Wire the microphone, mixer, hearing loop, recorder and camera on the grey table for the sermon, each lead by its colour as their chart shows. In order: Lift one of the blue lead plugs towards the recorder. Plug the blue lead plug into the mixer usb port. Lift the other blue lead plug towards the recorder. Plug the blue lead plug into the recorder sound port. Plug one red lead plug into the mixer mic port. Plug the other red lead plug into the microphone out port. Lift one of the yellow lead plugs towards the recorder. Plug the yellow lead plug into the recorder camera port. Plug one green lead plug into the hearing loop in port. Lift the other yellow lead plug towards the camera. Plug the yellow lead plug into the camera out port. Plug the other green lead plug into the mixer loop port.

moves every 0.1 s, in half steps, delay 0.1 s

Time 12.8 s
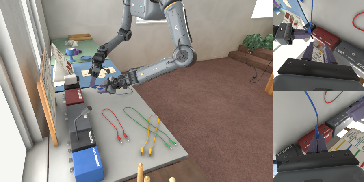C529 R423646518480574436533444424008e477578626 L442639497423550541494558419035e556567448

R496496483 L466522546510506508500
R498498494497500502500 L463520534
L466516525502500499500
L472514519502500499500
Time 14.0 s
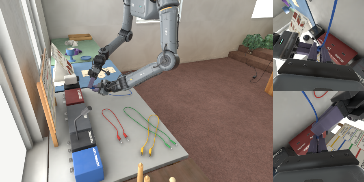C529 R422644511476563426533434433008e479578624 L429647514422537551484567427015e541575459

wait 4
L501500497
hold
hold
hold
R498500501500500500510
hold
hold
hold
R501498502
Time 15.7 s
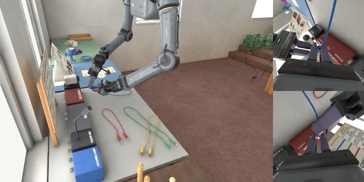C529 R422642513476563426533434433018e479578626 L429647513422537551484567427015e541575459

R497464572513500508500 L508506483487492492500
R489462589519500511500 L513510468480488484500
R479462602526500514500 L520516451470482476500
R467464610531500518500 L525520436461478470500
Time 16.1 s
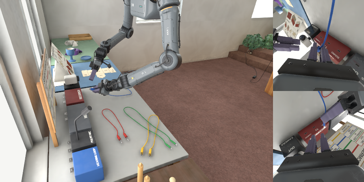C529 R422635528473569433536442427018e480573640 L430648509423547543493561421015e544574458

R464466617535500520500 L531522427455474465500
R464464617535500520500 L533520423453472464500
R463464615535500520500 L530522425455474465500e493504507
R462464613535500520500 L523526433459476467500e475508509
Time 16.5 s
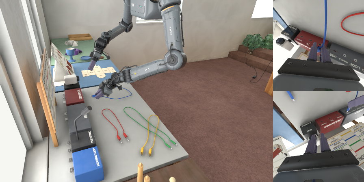C529 R415626553462579451542468415018e478563656 L437652494433573510520531407015e549573457

R466468601531500518500 L505532442468480476500
R472474585526500514500e481444548 L489538454477486484500
R480482561519500511500e484458534 L478538467488494489500
R486488538512500507500 L470534476495498496500
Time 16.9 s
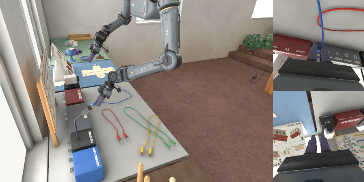C529 R408619575452582470545494411018e475550669 L439659481448584482537503407015e542575460

R495494518505500504500 L476524485
L484512494500500500500
L493504497
hold
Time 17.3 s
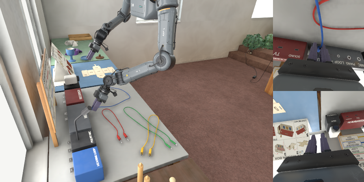C529 R406618580449582474546500411018e474546672 L434665478450584480538500407015e536577463

hold
hold
L497500499
L494500499
L491498497
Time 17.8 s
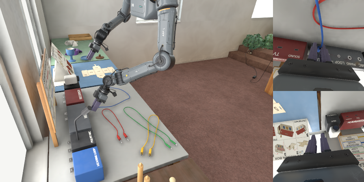C529 R406618580449582474545500411018e474546672 L433665477450584480538500407015e536577463

L490498495
L490498495
L491498497
L488498496
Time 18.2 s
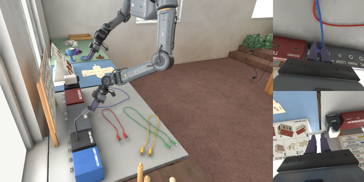C529 R406618580449582474545500411018e474546672 L431665477450584480538500407015e535577463

L484496494
L483496492
L480494491
L476492489
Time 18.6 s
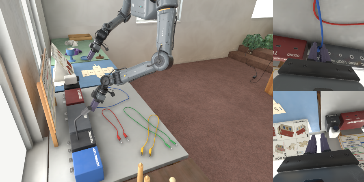C529 R407618580449582474545500411018e474546672 L431665477451585480538500407015e534577463

L473492489
L471492488
hold
hold
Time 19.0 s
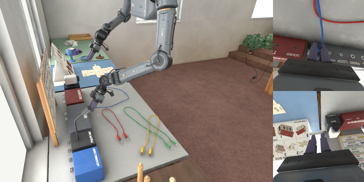C529 R407618581449582474545500411018e474546672 L429665476452585480538500407015e532577464

hold
L490496495
L497500499499500506514
L500500500
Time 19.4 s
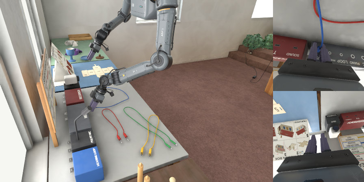C529 R407618581449582474545500411018e474546672 L429665476452585480538500407015e533577464

hold
hold
hold
hold
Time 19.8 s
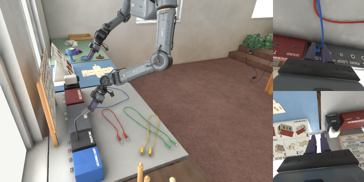C529 R406618580449582474545500411018e474546672 L429665476450584480538500407023e533577463

hold
hold
L500500500
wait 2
R506510494502500496508 L504490502
R513524487503500491500 L509478503
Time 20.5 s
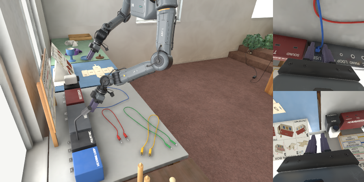C529 R407618580449582474545500411018e474546672 L429664476450584480538500407029e533577463

R525540476507502486500 L519462500
R535556470510502479500 L528448496
R544572462513502472500 L538432482500502500500e550478456
R551584454517502467500 L547420469498504501500
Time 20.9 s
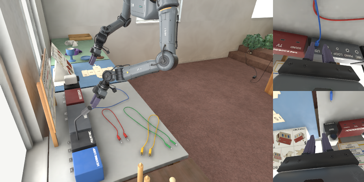C529 R411626576458588479545500410026e474555664 L433657476450584480538500407029e539575460

R553588449517502467500 L554416451498504501500
R552588452515502469500 L557416441499506503500
R544586462513500472500 L558414436499506503500
R534582468512500478500 L557414434499506503500e570428435
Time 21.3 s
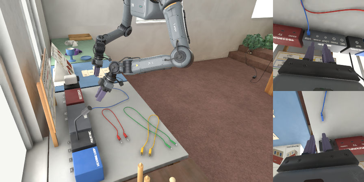C529 R424648564483598491543499410026e477571643 L446636465448583481534500406029e554567447

R521570481507502486500 L551424443499506503500
R511556488505502492500 L544436450499506503500
R504540499 L531454468
R499524498 L519472478500502500500
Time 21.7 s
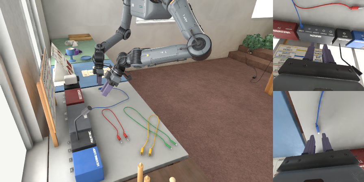C529 R428662561492600497542500409026e474575632 L457620453445582483530500405029e568551434

R497512502 L508486490
L502496496
hold
hold
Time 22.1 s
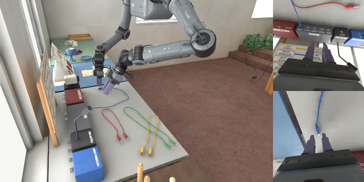C529 R428664561492600497542500409026e473575631 L459617451445582484529500404029e570546431

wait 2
R499504498500496500500
R497512499500494500500
R496522498500494500500
R496528498500492500500
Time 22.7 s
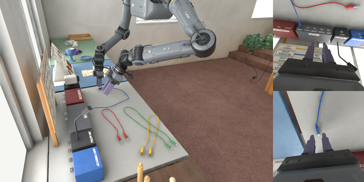C529 R427666560492600496545500410026e472575631 L459618451445582483529500404029e570546431

R496528498
R497526499500498500500
R499520498
R500512500
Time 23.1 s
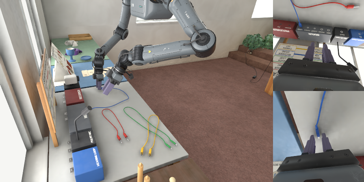C529 R426672560492600496548500412026e469575629 L458618451445582483529500404029e570546431

hold
hold
R500500500500500500474
hold
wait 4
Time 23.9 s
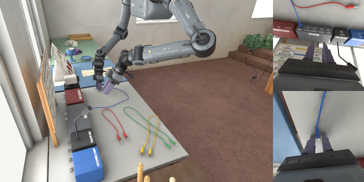C529 R426673560492600496548500412026e469575629 L459618451445582483529500404029e570546431

hold
hold
hold
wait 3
R500488500 L496504512502502503505
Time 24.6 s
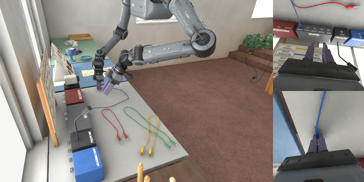C529 R426673560492600496548500412008e469575629 L459618451445582483529500404029e570546431

R501474497 L490512525509504506500
R501458497497500499500e505498511 L483522544517506511500
R498444489493502500500 L477528560521510515500
R496438469484504501500 L472534578526514519500
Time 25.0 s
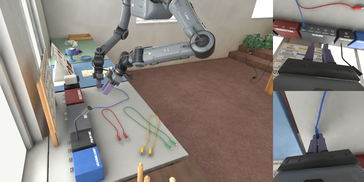C529 R427668559492600495548499412008e470575630 L457620456441580490526508404033e570548433

R496438443472508501500 L469538587530514521500
R495448412459510503500 L468538590533514521500
R491456391448514505500 L466538594534516523500
R492462378439516506500 L468538593534516523500
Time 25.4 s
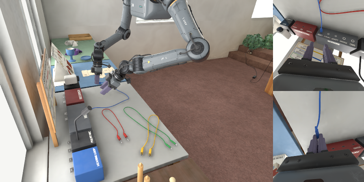C529 R425655547490596476543482412008e474576631 L450628475431571514514532406034e568557441

R490462375435516507500 L469538592534516523500
R490466390442516507500 L470538589533514521500
R491470406451514506500 L469536585529514519500
R494480432464510504500 L467532574525512517500
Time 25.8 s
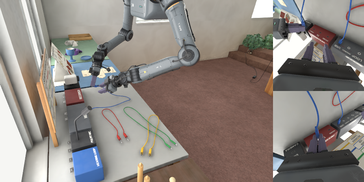C529 R423647522481577439535447423008e480578626 L443637495423552538496556417034e562567452

R496488457478506503500 L466528561518508512500
R499494479488502503500 L464524547510504508500
L465520535505502504500
L468518524
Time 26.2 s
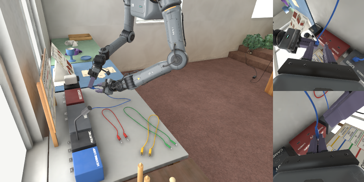C529 R422643511476563426533434433008e483579622 L435643509421537549485566426034e552574461

L470514517
L480510513
L487506509499500498466
L495504503
